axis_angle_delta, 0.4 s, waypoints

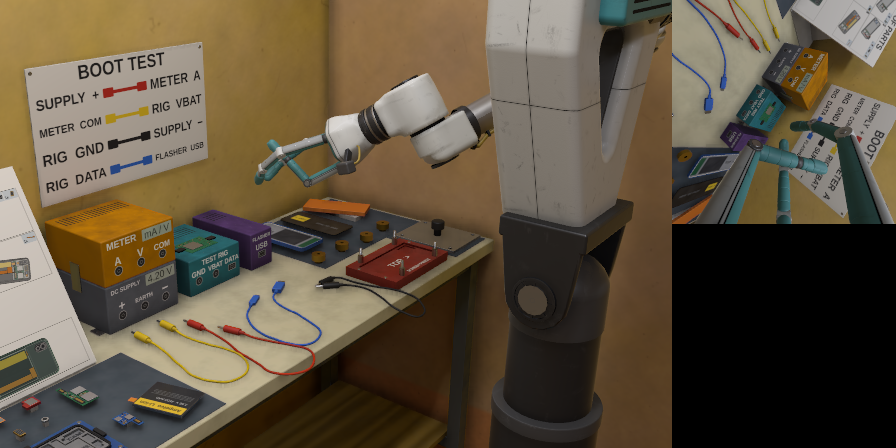R 597 -192 223, 80 29 -53, 53 6 84, 46, tips 0 53 154, 15 8 199, -15 8 199. Base. Camera -296 766 646, 57 -74 -36, -79 -62 1

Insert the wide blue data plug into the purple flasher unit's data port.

position: -2.0 5.3 -7.0; rotation: -0.10 0.84 -0.53 17.8; gripper: 4.6; thumb: 0.0 -0.1 -0.1; index: 0.0 0.1 0.0; middle: 0.0 0.1 0.0
